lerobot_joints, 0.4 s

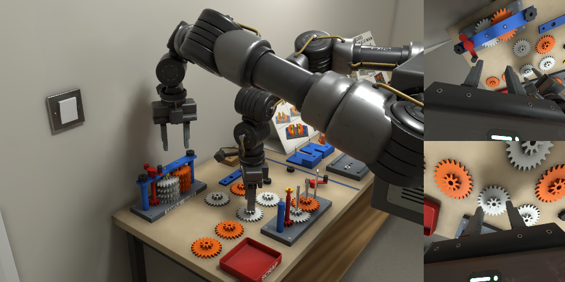R joints 92 -11 -113 79 -67 6 -41, 482 57 846, 0 0 -100, 67 -74 0, 46. L joints 108 4 -125 56 -71 34 105, 660 154 1004, 0 0 -100, -60 -80 0, 45. Torso joints 733. Base. Camera -69 867 1487, 58 -69 -42, -77 -64 -2
{"right_j1.pos": 92.0, "right_j2.pos": -11.2, "right_j3.pos": -113.5, "right_j4.pos": 78.9, "right_j5.pos": -66.7, "right_j6.pos": 6.4, "right_j7.pos": -40.8, "right_grip.pos": 42, "left_j1.pos": 108.3, "left_j2.pos": 3.7, "left_j3.pos": -125.5, "left_j4.pos": 55.6, "left_j5.pos": -71.2, "left_j6.pos": 33.9, "left_j7.pos": 104.9, "left_grip.pos": 41, "t1.pos": 733.0, "forward.pos": 0.0, "left.pos": 0.0, "turn_left.pos": 0.0}

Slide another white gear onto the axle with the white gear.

{"right_j1.pos": 89.8, "right_j2.pos": -12.0, "right_j3.pos": -115.3, "right_j4.pos": 76.6, "right_j5.pos": -65.2, "right_j6.pos": 5.6, "right_j7.pos": -42.0, "right_grip.pos": 5, "left_j1.pos": 108.5, "left_j2.pos": 3.5, "left_j3.pos": -125.6, "left_j4.pos": 55.4, "left_j5.pos": -71.3, "left_j6.pos": 34.3, "left_j7.pos": 104.5, "left_grip.pos": 41, "t1.pos": 730.4, "forward.pos": 0.0, "left.pos": 0.0, "turn_left.pos": 0.0}
